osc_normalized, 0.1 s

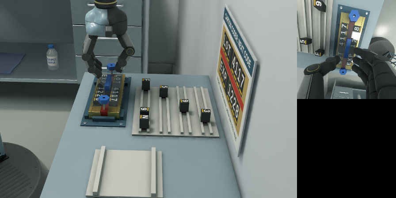R 599 227 98, 0 0 -100, -69 -72 0, 36, tips 0 -31 176, 30 28 178, 0 28 178, -30 28 178. Base. Camera 1296 -446 572, -54 66 -52, 77 64 2

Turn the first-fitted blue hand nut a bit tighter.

[-0.033, 0.042, -0.002, -0.001, 0.000, 0.310, 0.53, 0.000, 0.000, 0.000, 0.000, 0.000, 0.000, 0.000, 0.000, 0.000, 0.000, 0.000, 0.000, 0.000, 0.000, 0.000]
